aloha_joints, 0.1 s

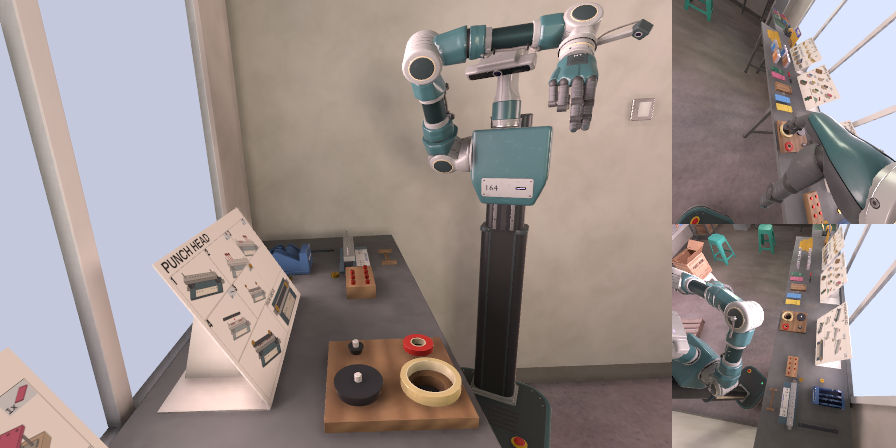R joints 137 3 -81 101 -78 97 -81, 345 166 431, 0 0 -100, 100 0 0, 96, tips 15 -12 123, 23 106 124, 6 106 125, -10 40 66, -21 39 60. Torso joints 680. Base. Camera 1193 138 432, -81 -53 -25, -54 84 -6
[2.392, 0.056, -1.419, 1.766, -1.367, 1.692, -1.405, 1.00, 0.015, -0.012, 0.123, 0.023, 0.106, 0.124, 0.006, 0.106, 0.125, -0.010, 0.040, 0.066, -0.021, 0.039, 0.060, 0.680, 0.000, 0.000, 0.000]

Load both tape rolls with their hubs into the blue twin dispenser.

[2.366, 0.070, -1.438, 1.749, -1.392, 1.676, -1.420, 1.00, 0.015, -0.012, 0.123, 0.023, 0.106, 0.124, 0.005, 0.106, 0.125, -0.010, 0.041, 0.066, -0.020, 0.038, 0.060, 0.680, 0.000, 0.000, 0.000]
